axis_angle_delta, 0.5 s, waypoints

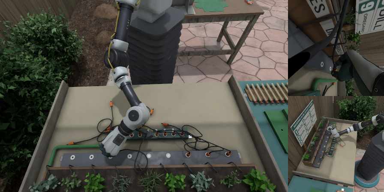R 293 -732 85, -51 -38 -77, 37 -91 20, 3, tips 15 33 125, 16 58 126, 7 45 65, -10 42 58, -22 41 53. Base. Camera 553 -738 758, -39 41 -83, 76 64 -4

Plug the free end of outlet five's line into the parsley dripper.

position: 0.3 0.0 1.7; rotation: -0.14 -0.85 -0.51 24.8; gripper: 0.0; thumb: 0.1 0.8 -0.2; index: 0.1 -0.8 -0.3; middle: 0.0 0.0 0.0; ring: 0.0 0.0 -0.1; little: 0.0 0.0 0.0
base: 0.0 0.0 0.0
